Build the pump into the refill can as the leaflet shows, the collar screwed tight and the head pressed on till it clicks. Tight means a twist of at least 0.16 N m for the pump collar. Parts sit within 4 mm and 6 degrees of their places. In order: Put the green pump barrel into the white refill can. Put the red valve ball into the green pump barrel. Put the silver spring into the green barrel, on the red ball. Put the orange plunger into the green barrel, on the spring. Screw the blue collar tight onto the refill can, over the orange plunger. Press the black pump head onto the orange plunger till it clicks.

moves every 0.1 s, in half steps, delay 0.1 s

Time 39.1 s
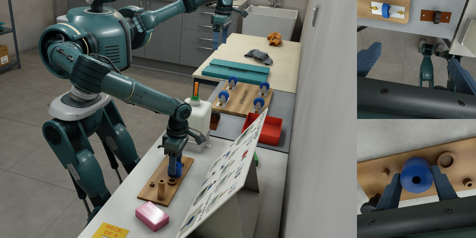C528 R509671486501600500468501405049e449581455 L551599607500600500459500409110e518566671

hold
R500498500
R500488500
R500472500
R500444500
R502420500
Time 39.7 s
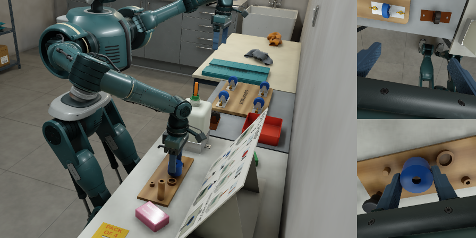C528 R508668486501600500468501405048e448580454 L551599607500600500459500409110e518566671

R504404504
R505396512e486450505
R508396523e497446514
R512400535
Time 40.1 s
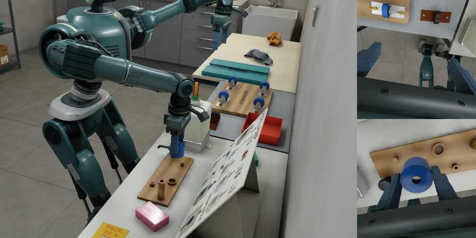C528 R509648487502600500468501405048e444571454 L551599607500600500459500409110e518566671

R515406547
R516410555
R518412559
R520412562
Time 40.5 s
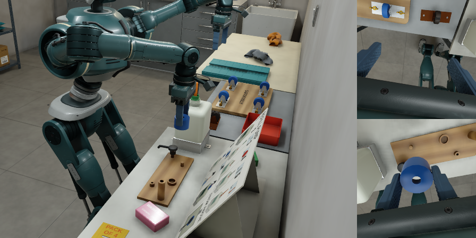C528 R511628496501600500468501405048e447561459 L551599607500600500459500409110e518566671

R520416564500502500500e529454544
R519420568e529454548
R523432578e536462553
R526448588e544470559
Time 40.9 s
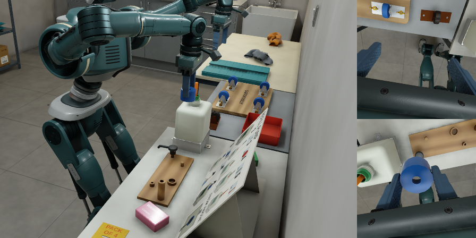C528 R515610510501600500467500405048e453552468 L551599607500600500459500409110e518566671

R529470596e550478566
R529486600e551486570
R528504592e546496563
R523518578e540504555
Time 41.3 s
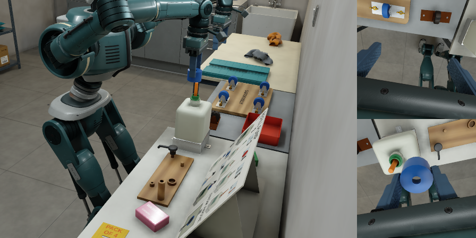C528 R521602530501600500467500405048e463547482 L551599607500600500459500409110e518566671

R515526547
R505526518
R502516502
hold
